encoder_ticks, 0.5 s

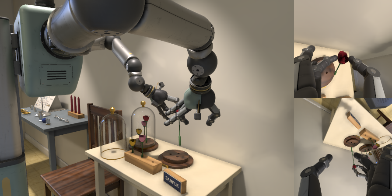R joints 84 102 -88 127 -54 11 -18, 429 -386 276, 40 40 -82, -71 71 0, 55, tips 0 -37 145, 23 101 131, 0 36 147, -23 101 131. L joints 100 5 -119 107 -42 -53 -74, 586 -113 251, 76 -33 -55, 1 -85 53, 27, tips 0 23 144, 23 -78 145, 0 -21 146, -23 -78 145. Torso joints 793. Base. Camera -100 -867 465, 55 82 -15, 83 -56 -1
3006,3214,1048,3487,1437,2170,1842,55,0,-37,145,23,101,131,0,36,147,-23,101,131,3181,2106,697,3268,1575,1444,1209,27,0,23,144,23,-78,145,0,-21,146,-23,-78,145,793,0,0,2048

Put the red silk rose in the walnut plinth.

3007,3213,1049,3488,1436,2169,1843,55,0,-38,145,23,102,129,0,36,147,-23,102,129,3182,1979,576,3239,1561,1309,1098,12,0,17,142,23,-78,145,0,-12,143,-23,-78,145,793,0,0,2048
